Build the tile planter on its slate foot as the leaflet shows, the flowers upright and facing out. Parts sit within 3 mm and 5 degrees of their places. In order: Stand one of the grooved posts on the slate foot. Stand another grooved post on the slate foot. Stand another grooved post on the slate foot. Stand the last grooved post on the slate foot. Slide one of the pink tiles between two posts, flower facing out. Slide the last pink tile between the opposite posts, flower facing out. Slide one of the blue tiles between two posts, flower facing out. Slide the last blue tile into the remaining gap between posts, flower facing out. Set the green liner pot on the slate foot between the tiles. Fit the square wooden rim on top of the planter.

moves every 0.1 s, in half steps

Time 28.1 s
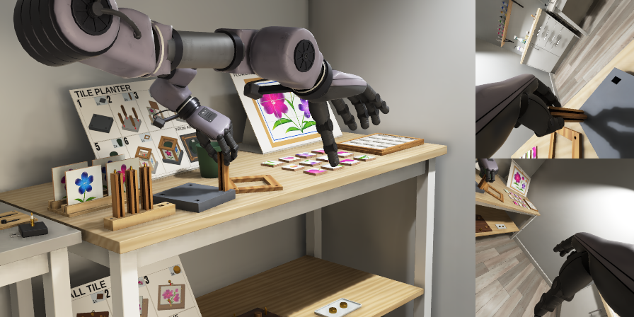C512 R537555535535592518545467583096t515488623i526605624m505606625r484606622l460602603e447504458 L484597701529590533421503562018t515470624i522437626m505437625r488457556l472460551e415516642

Lt500506500i501493500m500493500r500501503l500501502
Lt500508500i501493499m500492500r500502506l501502505
Lt500505500m500495500r500503507l501503506
Lm500499500r500501506l500501505
Lr500500504l500500504
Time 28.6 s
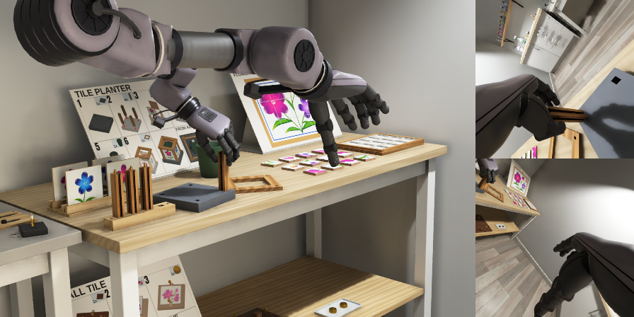C512 R537555535535592518545467583096t515488623i526605624m505606625r484606622l460602603e447504458 L484597701529590533421503562033t515477624i523429625m505429625r489460563l473462557e415516642

Li500501500
hold
Lr500500501
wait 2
L500488500
L500474500
